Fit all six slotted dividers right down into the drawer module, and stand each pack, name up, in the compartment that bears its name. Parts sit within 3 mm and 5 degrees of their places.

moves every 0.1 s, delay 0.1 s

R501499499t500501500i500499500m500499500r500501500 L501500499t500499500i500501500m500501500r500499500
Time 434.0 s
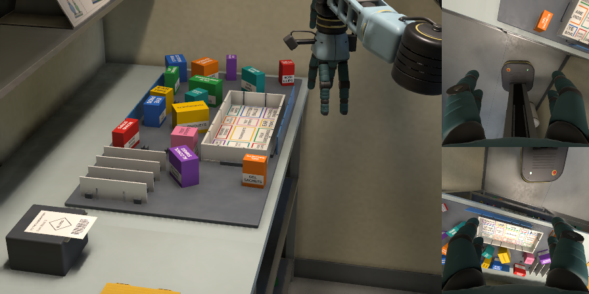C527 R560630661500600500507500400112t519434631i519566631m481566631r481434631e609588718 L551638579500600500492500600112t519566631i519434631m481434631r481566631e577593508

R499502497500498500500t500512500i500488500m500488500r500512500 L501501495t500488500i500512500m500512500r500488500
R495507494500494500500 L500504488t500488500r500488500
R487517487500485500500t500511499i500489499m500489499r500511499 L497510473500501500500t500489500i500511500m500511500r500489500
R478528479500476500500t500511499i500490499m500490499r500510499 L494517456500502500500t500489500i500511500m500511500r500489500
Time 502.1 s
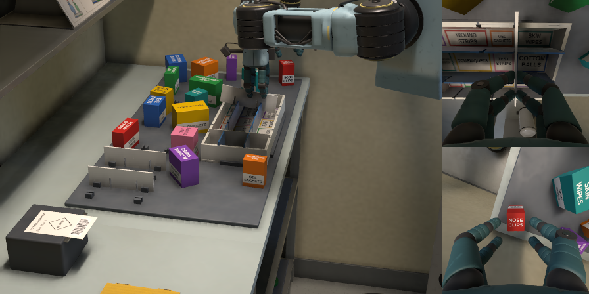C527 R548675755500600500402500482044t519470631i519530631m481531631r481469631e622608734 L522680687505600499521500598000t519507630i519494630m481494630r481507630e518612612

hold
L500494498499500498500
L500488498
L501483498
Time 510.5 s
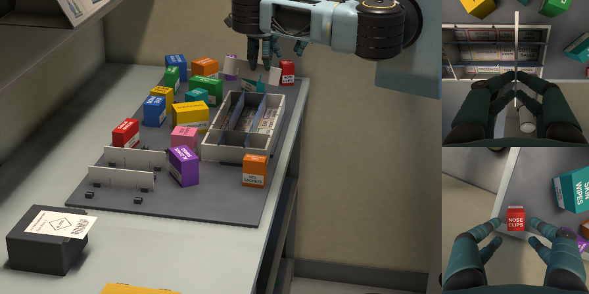C527 R548675755500600500402500482044t519470631i519530631m481531631r481469631e622608734 L524661686504600499521500598000t519507629i519494630m481494630r481507630e516603610

L496534500499499498500
L494551501498499498500
L495546501
L497529500
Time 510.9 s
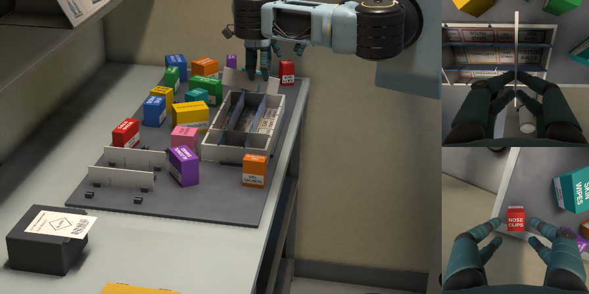C527 R548675755500600500402500482044t519470631i519530631m481531631r481469631e622608734 L523670686506600497520501598000t519507629i519494630m481494630r481507630e517606611

L499515499
L500509498
L500508498
L500508499
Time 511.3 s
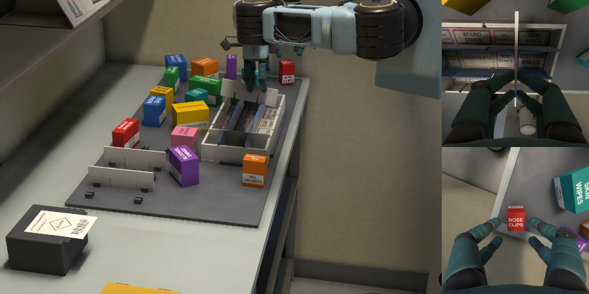C527 R548675755500600500402500482044t519470631i519530631m481531631r481469631e622608734 L522676687506600497520502598000t519507629i519494630m481494630r481507630e518610612

L500507499
L501506499
L502504498
L502503498500500499500
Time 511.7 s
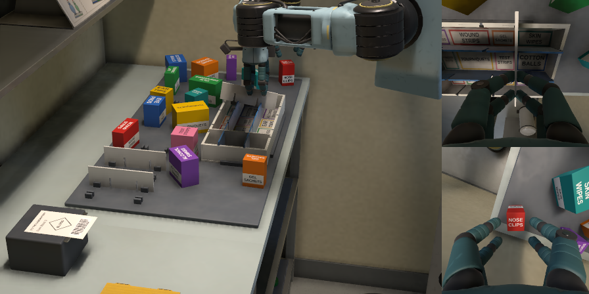C527 R548675755500600500402500482044t519470631i519530631m481531631r481469631e622608734 L522678687506600497520502598000t519507629i519494630m481494630r481507630e518611612

L501504498500500497500
L500505498500500496500
L499506499499500496500
L498506499499500497500
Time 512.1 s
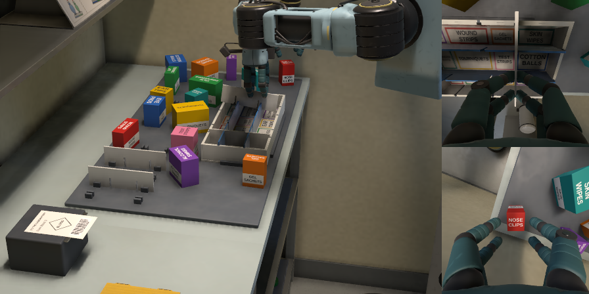C527 R548675755500600500402500482044t519470631i519530631m481531631r481469631e622608734 L523680687508600497520501598000t519507629i519494630m481494630r481507630e519612612

L498507499
L498509499500500498500
L498510499
L499499498500500499500
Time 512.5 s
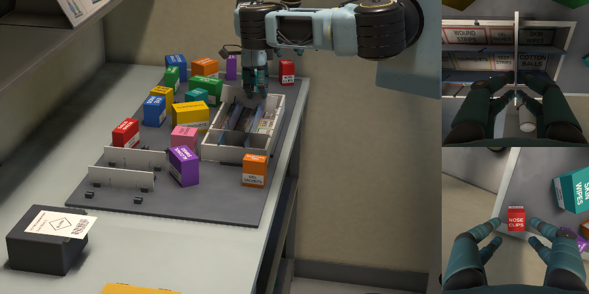C527 R549674755499600500402500482044t519470631i519530631m481531631r481469631e622608734 L522681687510599497520501598000t519507629i519494630m481494630r481507630e520613613

hold
hold
hold
hold
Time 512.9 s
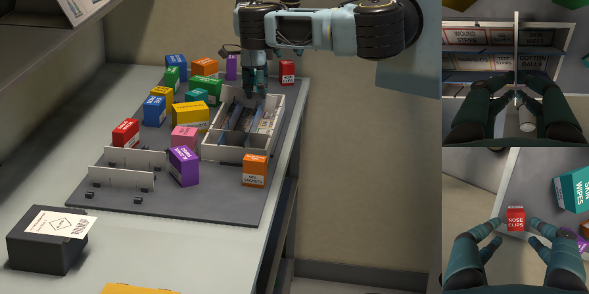C527 R548675755500600500402500482044t519470631i519530631m481531631r481469631e622608734 L522681687510599497520501598000t519507629i519494630m481494630r481507630e519613613

L501500498
L500497498
L500490498500500498500
L500483498
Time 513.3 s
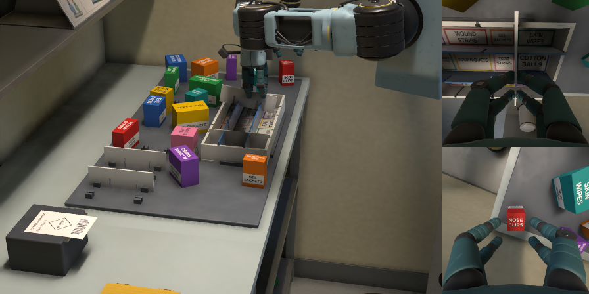C527 R548675755500600500402500482044t519470631i519530631m481531631r481469631e622608734 L522680687510599497520501598000t519507629i519494630m481494630r481507630e519613613

L501478499
L501475499
L500475498
L500475498
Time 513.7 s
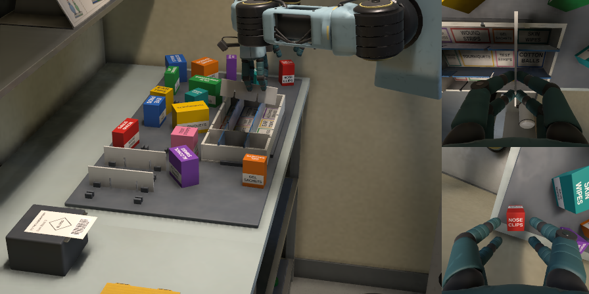C527 R548675755500600500402500482044t519470631i519530631m481531631r481469631e622608734 L522674687511599497520501598000t519507629i519494630m481494630r481507630e518611612

L500475498
L500475498
L500475499
L500475499
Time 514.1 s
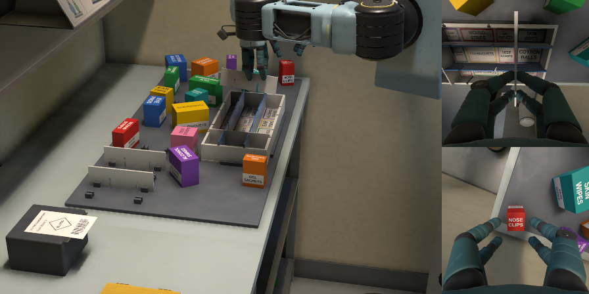C527 R548675755500600500402500482044t519470631i519530631m481531631r481469631e622608734 L522667687511599497520501598000t519507629i519494630m481494630r481507630e517607612

L501475499
L503478498500500502500
L506483496502501505500
L507489495503501506500
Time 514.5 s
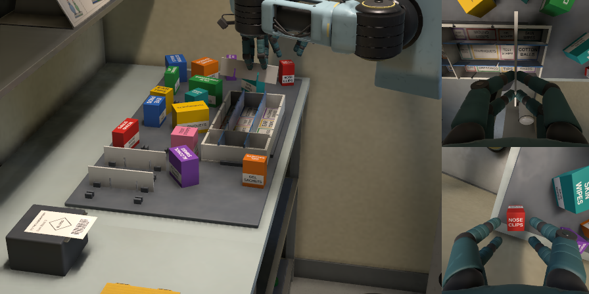C527 R548675755500600500402500482044t519470631i519530631m481531631r481469631e622608734 L522660687510599497520501598000t519507629i519494630m481494630r481507630e517604612

L506494495
L503497496501500503500
hold
hold
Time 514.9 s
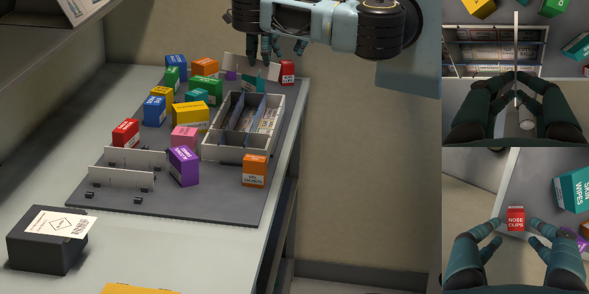C527 R548674755500600500402500482044t519470631i519530631m481531631r481469631e622608734 L524658686505600499521500598000t519507629i519494630m481494630r481507630e516602610

hold
L501505499
L499533500499500499500
L497560501498500498500
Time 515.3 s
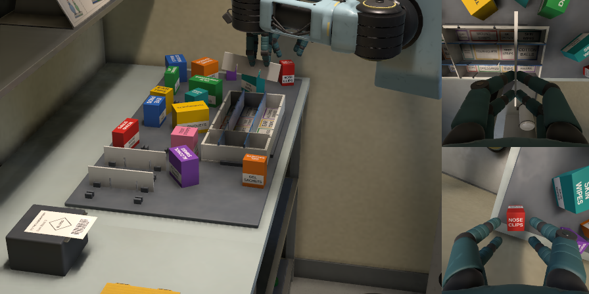C527 R548675755500600500402500482044t519470631i519530631m481531631r481469631e622608734 L524658686505600499521500598000t519507629i519494630m481494630r481507630e516602610

L496561501
L497543500
L499523499
L501512498
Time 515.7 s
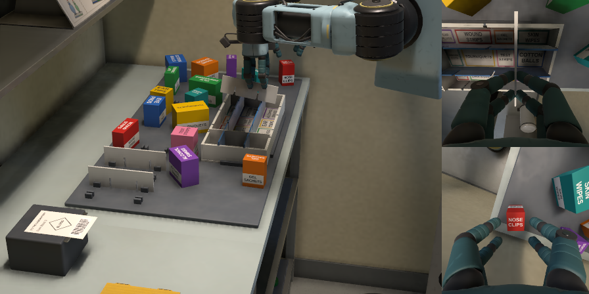C527 R548675755500600500402500482044t519470631i519530631m481531631r481469631e622608734 L522674687507600496521502598000t519507629i519494630m481494630r481507630e518609612

L501508497
L501507498
L500507499
L501507499
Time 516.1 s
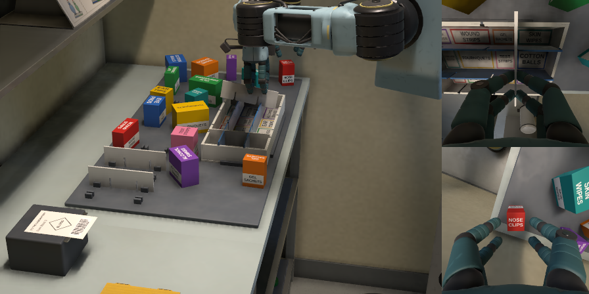C527 R548675755500600500402500482044t519470631i519530631m481531631r481469631e622608734 L523677687507600497521502598000t519507629i519494630m481494630r481507630e518611612

L502505498
L503504498t500486494m500520489r500480489
L502503498500500498500
L500504498500500497500
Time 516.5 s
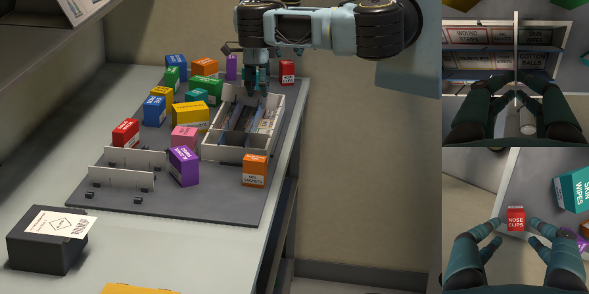C527 R548675755500600500402500482044t519470631i519530631m481531631r481469631e622608734 L523679687507600497521502598000t519507629i519494630m481494630r481507630e519612612

L499506498499500496500
L498507499499500496500
L498507499
L498508499
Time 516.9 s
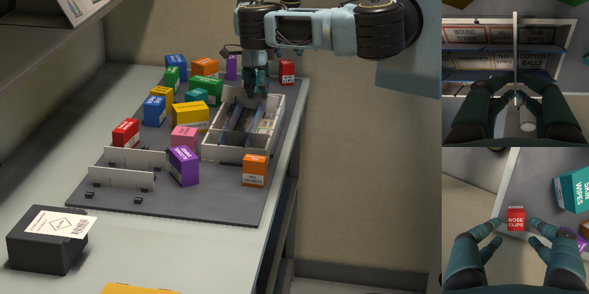C527 R549674755500600500402500482044t519470631i519530631m481531631r481469631e622608734 L523681687510599496521502598000t519506629i519493630m481493630r481507630e519613613

L500500499500500500500
L499499498500500499500
hold
hold
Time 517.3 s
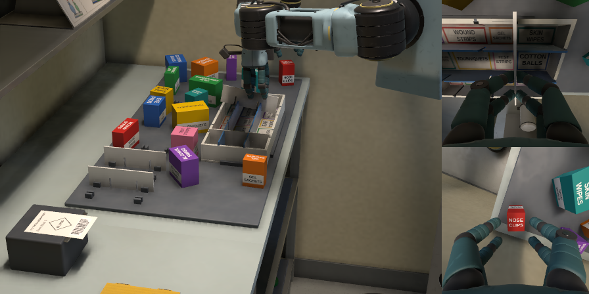C527 R549675755500600500402500482044t519470631i519530631m481531631r481469631e622608734 L523681687510599496521502598000t519506629i519493630m481493630r481507630e520613613

L500500498
hold
L500500498
L500498498500500498500
L500495498
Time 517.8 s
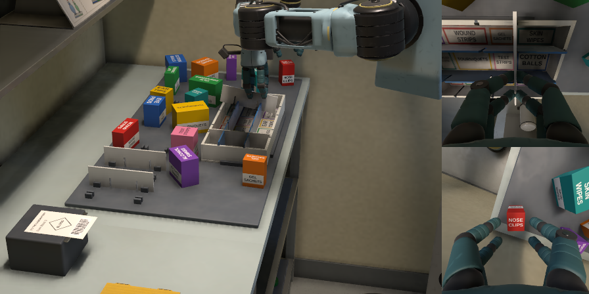C527 R548674755500600500402500482044t519470631i519530631m481531631r481469631e622608734 L522680687510599496521502598000t519506629i519493630m481493630r481507630e519613613

L500492498499500496500
L501490498499500494500
L502488498499500493500
L503487498499501492500i500522487m500521488
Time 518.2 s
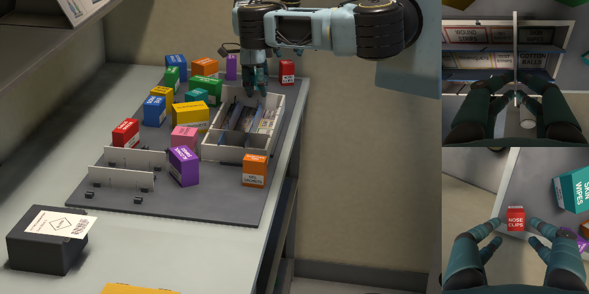C527 R548675755500600500402500482044t519470631i519530631m481531631r481469631e622608734 L522679687513599496521501598000t519506630i519493630m481493630r481507630e519613613

L503487498498501492500
L502488498498501493500
L502491498
L501494498500500497500
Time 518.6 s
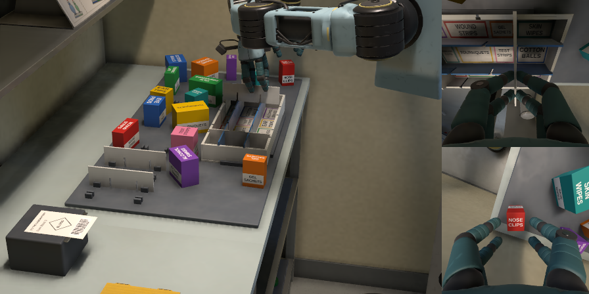C527 R548675755500600500402500482044t519470631i519530631m481531631r481469631e622608734 L523675687522597494522501598000t519506630i519493630m481493630r481507630e520612614

hold
hold
L501500498500500500500
hold
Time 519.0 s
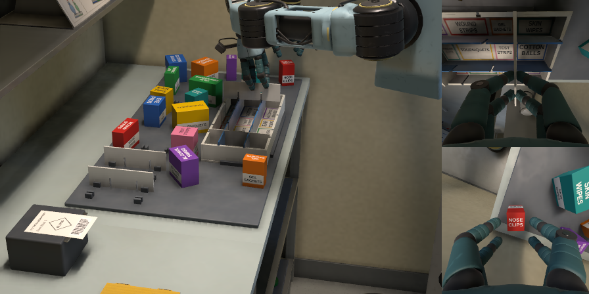C527 R548675755500600500402500482044t519470631i519530631m481531631r481469631e622608734 L523674687523597494522501598000t519506630i519493630m481493630r481507630e520612614

hold
L500499498499500499500
L500499498498500497500
L500501498
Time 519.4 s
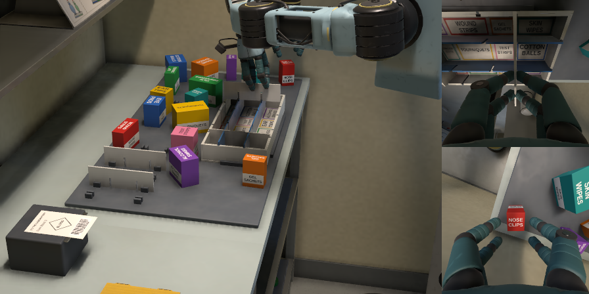C527 R548675755500600500402500482044t519470631i519530631m481531631r481469631e622608734 L524674687524597493522501598000t519506630i519493630m481493630r481507630e520612614

L500504498
L500506498
L500507498
L500507498
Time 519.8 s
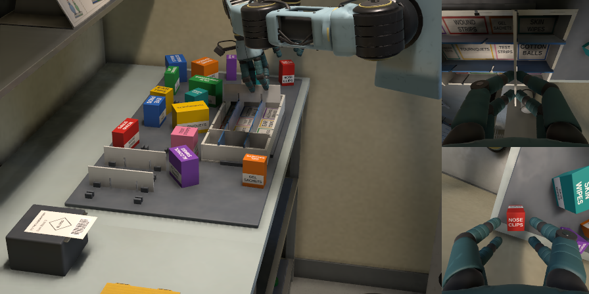C527 R548675755500600500402500482044t519470631i519530631m481531631r481469631e622608734 L523676686526596492522502597000t519506630i519493630m481493630r481507630e522613615

L500506499
L499505499
L499504499500500501500
L500504498501500502500
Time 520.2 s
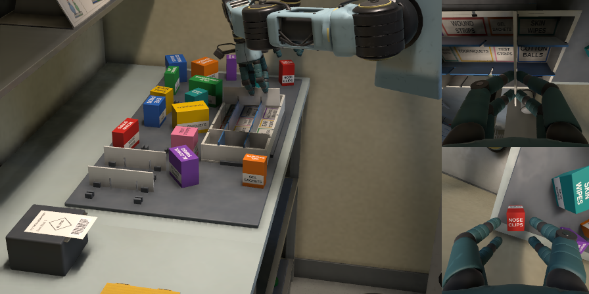C527 R548675755500600500402500482044t519470631i519530631m481531631r481469631e622608734 L523677687526596492522502597000t519506630i519493630m481493630r481507630e522613616

L501505498501500503500
L502506498501500504500
L502507498
L503507498501500503500
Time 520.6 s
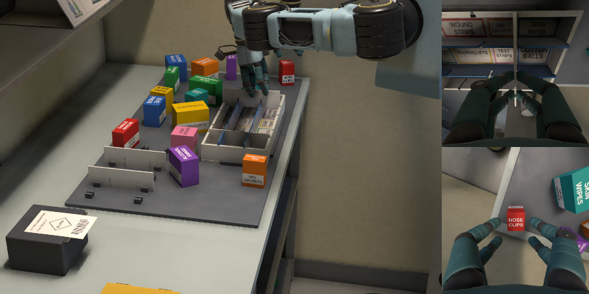C527 R548675755500600500402500482044t519470631i519530631m481531631r481469631e622608734 L523679687523597492522502597000t519506630i519493630m481493630r481507630e522614615

L502508498
L502507498
L501507497500500501500
L501507498t500486492i500523486r500481489
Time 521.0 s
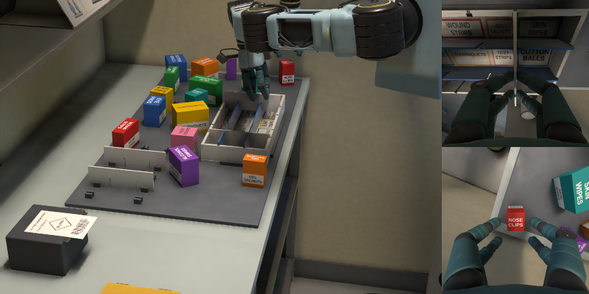C527 R548675755500600500402500482044t519470631i519530631m481531631r481469631e622608734 L524682686521597493522502597000t519506630i519493630m481493630r481507630e522615615

L501508498
L500508498
L500508498
L501507498
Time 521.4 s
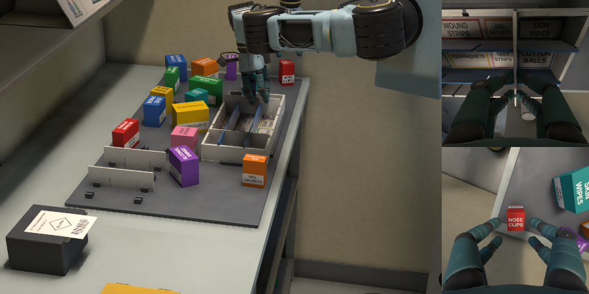C527 R548675755500600500402500482044t519470631i519530631m481531631r481469631e622608734 L524684686521598492522503597000t519506629i519493630m481493630r481507630e522616615

L501507498
L501507498
L500507498
L500506499
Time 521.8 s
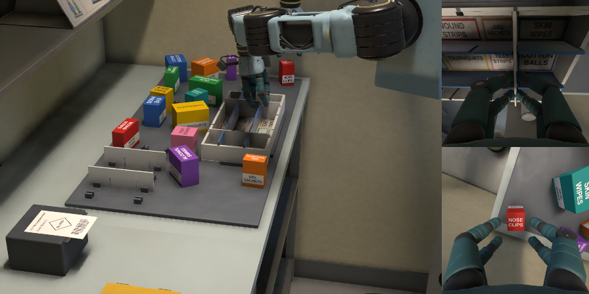C527 R548675755500600500402500482044t519470631i519530631m481531631r481469631e622608734 L524686686521598492522503597000t519506629i519493630m481493630r481507630e523617616

hold
hold
hold
hold
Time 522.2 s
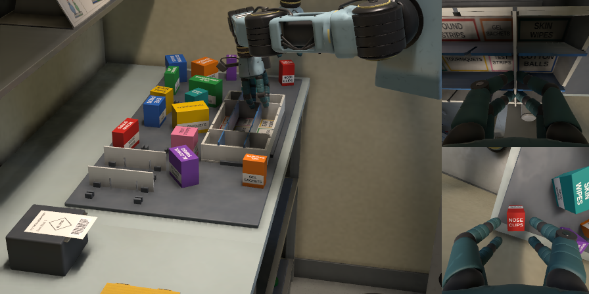C527 R549674755500600500402500482044t519470631i519530631m481531631r481469631e622608734 L524687686521598493522503597000t519506629i519493630m481494630r481507630e524618616

Lt500491496i500514493m500513494r500489495
L500501498t500499499i500502499m500502499r500498499
L500500498t500502500i500498500m500498500r500502500
L500498498t500504500i500496500m500496500r500503500
L501491498r500503500
L500482498
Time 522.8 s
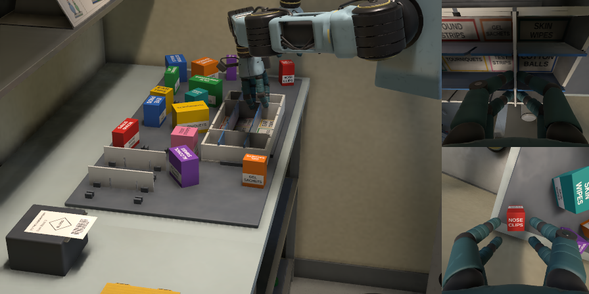C527 R548675755500600500402500482044t519470631i519530631m481531631r481469631e622608734 L524687686521598492522503597002t519509629i519491630m481491631r481509630e524618616

L498468495500496500500t500501501i500498500m500497500r500502500
L493459491500491501500t500502501i500498500r500502500
L483462482501479501500t500502501r500502500
L472472473501466502500t500502501i500498501r500502501
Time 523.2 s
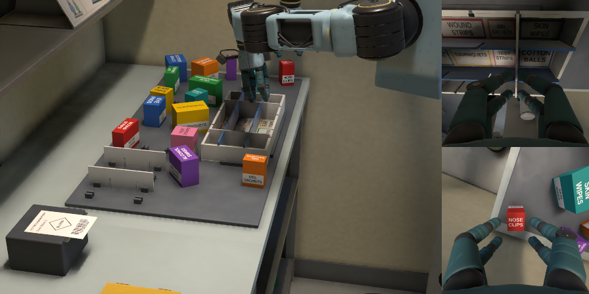C527 R548675755500600500402500482044t519470631i519530631m481531631r481469631e622608734 L523680686521598493519503598007t519511630i519488630m481488631r481512630e520614614

L461484463500453503500m500499501
L454492457500444504500
L451496453499439504500t500501500m500499500
L450498452498437504500
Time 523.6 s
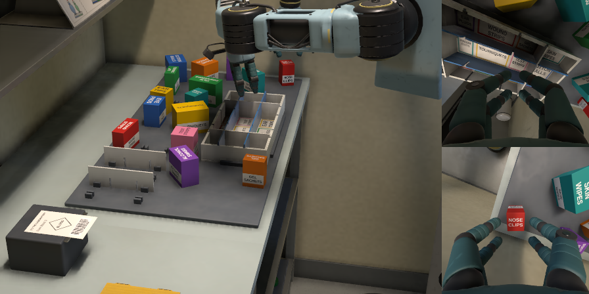C527 R548675755500600500402500482044t519470631i519530631m481531631r481469631e622608734 L513673677518598502478502598011t519513631i519486631m481486631r481514631e510611599

L449499452498436503500
L449499452497436503500
L448499452496436503500
L449499452496436502500
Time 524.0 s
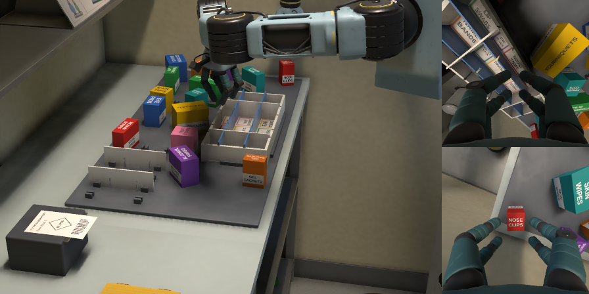C527 R548675755500600500402500482044t519470631i519530631m481531631r481469631e622608734 L498673663510599510423501564012t519514631i519486631m481486631r481514631e503609582

L448499452495436502500
L448500453495435501500
L448500453495435500500
L448499453495435500500
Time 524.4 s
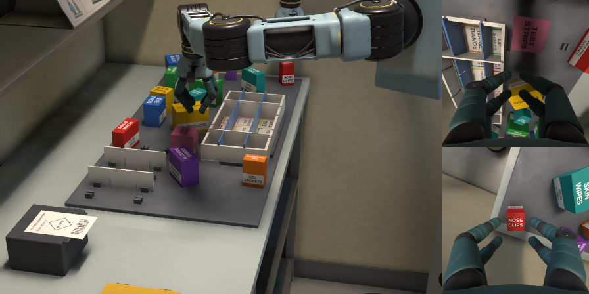C527 R548674755500600500402500482044t519470631i519530631m481531631r481469631e622608734 L482673649501600510400501502012t519514631i519486631m481486631r481514631e502608570

L448499453496436499500
L448499453496436499500
L449499454496437498500
L451499456497440498500
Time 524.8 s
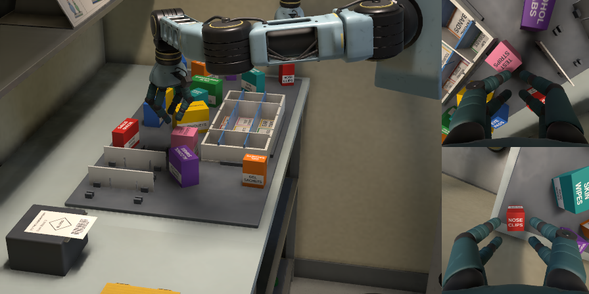C527 R548674755500600500402500482044t519470631i519530631m481531631r481469631e622608734 L466673634498600504421501439012t519514631i519486631m481486631r481514631e502608564

L459500463497449498500
L468501471498460498500
L480502481499474499500
L490503489
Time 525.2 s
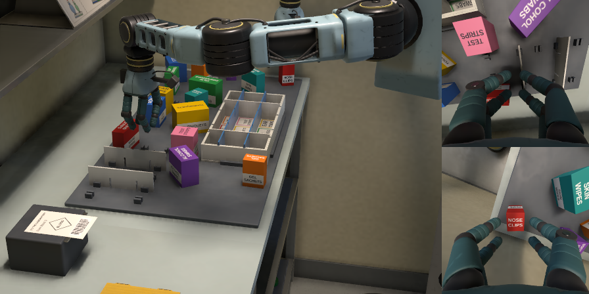C527 R548674755500600500402500482044t519470631i519530631m481531631r481469631e622608734 L453673622499600500467500406012t519514631i519486631m481486631r481514631e502608563

hold
hold
hold
hold
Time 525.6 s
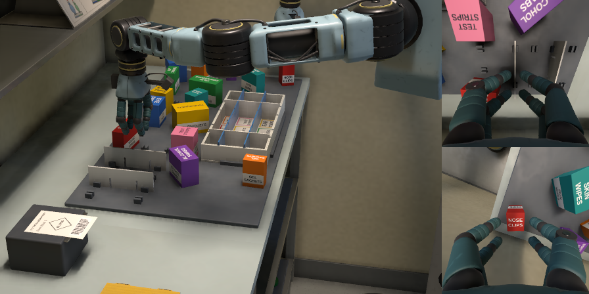C527 R548674755500600500402500482044t519470631i519530631m481531631r481469631e622608734 L450674620500600500479500402012t519514631i519486631m481486631r481514631e502608564

hold
hold
L501499500
L502499500
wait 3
L501508500
L501517500
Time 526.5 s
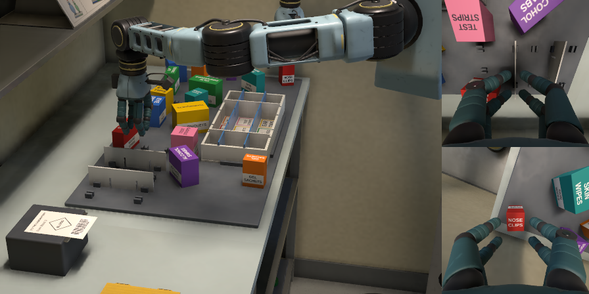C527 R548674755500600500402500482044t519470631i519530631m481531631r481469631e622608734 L450674620500600500479500402012t519514631i519486631m481486631r481514631e502608563

L501525500e500509510
L501528499500499499500e501509510
L501525499
L501520499
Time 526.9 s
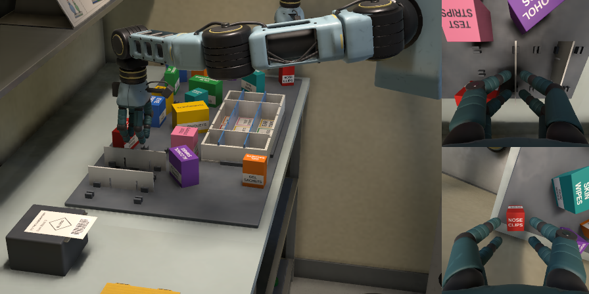C527 R548674755500600500402500482044t519470631i519530631m481531631r481469631e622608734 L450680620500600500479500402012t519514631i519486631m481486631r481514631e502610565

L501516499
L501513499
L501511499
L501507499
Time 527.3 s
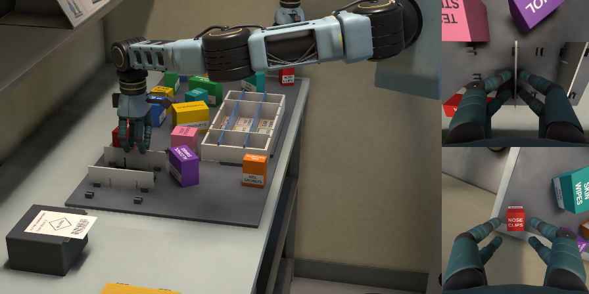C527 R548674755500600500402500482044t519470631i519530631m481531631r481469631e622608734 L450686620501600500479500402012t519514631i519486631m481486631r481514631e503612567

L501504500
hold
hold
hold
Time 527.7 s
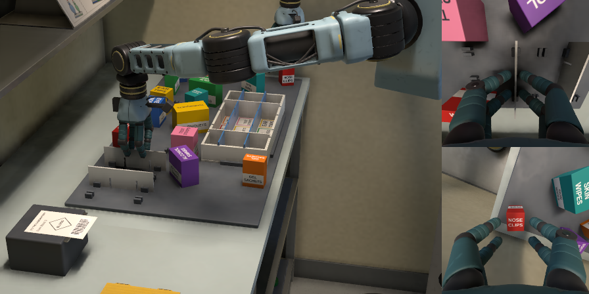C527 R548674755500600500402500482044t519470631i519530631m481531631r481469631e622608734 L450688620501600500480500402012t519514631i519486631m481486631r481514631e503613567

Lt500495500i500506500m500504500r500495500
L501500499
Lt500495500i500506500m500504500r500494500
Lt500495500i500506500m500505500r500494500
L501500499t500495500r500495500
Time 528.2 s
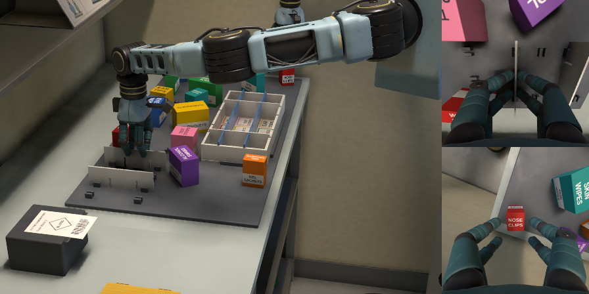C527 R548674755500600500402500482044t519470631i519530631m481531631r481469631e622608734 L450688620501600500479500402002t519509631i519491631m481489631r481509631e503613567

Lt500501500i500501499m500505500r500499499
Lt500495497i500511495m500508496r500491495
Lt500488494i500519490m500516491r500482490
L501498499t500483491i500525485m500522486r500475485
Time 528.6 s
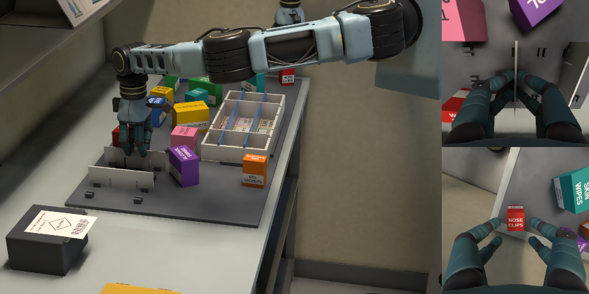C527 R548674755500600500402500482044t519470631i519530631m481531631r481469631e622608734 L450688620501600500479500402000t519508631i519493632m481492631r481508631e503614567

L501490499t500484492i500524486m500521488r500476486
L501480499t500485492
L502461500500502501500
L504446502500505500500r500477487
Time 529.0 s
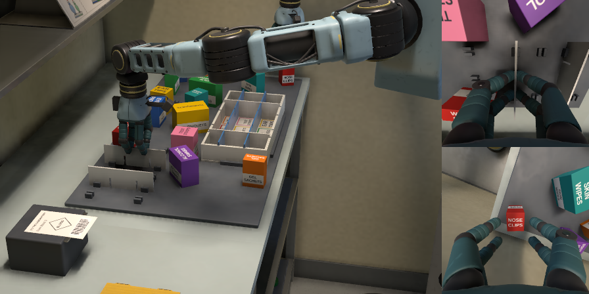C527 R548675755500600500402500482044t519470631i519530631m481531631r481469631e622608734 L450686620501600500479500402000t519507630i519494631m481493630r481506631e503613567

L512440507500514500500
L520444514500525499500
L531460523499539499500
L539476530499551499500
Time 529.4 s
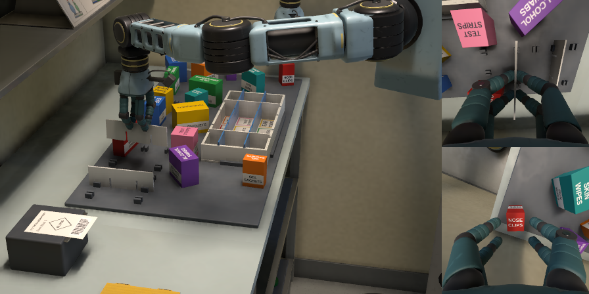C527 R548674755500600500402500482044t519470631i519530631m481531631r481469631e622608734 L452670622500600500469500405000t519507630i519494631m481493630r481506631e502606563

L545488535499560499500
L548495537499564499500
L549498538499566499500
L550499538499567499500
